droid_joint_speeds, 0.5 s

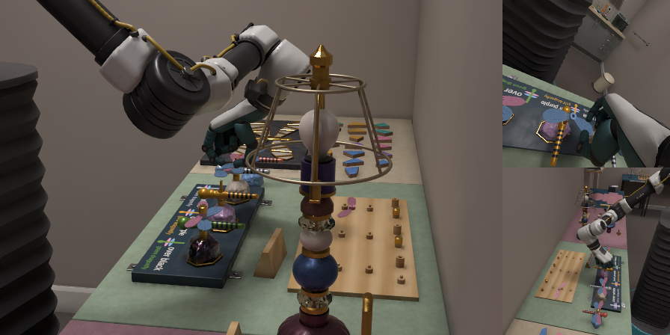R joints 7 44 94 82 -97 -80, 364 -365 117, -3 1 -100, 1 100 1, 8, tips 17 30 107, 18 62 108, 6 44 64, -10 42 58, -22 41 52. Torso joints 418. Base. Camera -776 -941 526, 86 40 -30, 42 -91 0

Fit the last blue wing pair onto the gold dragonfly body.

[-0.04, 0.00, -0.01, 0.01, 0.07, -0.11, 1.00, 0.000, 0.000, 0.000, 0.000, 0.000, 0.000, 0.000, 0.000, 0.000, 0.000, 0.000, 0.000, 0.000, 0.000, 0.000, 0.000, 0.000, 0.000, 0.000]
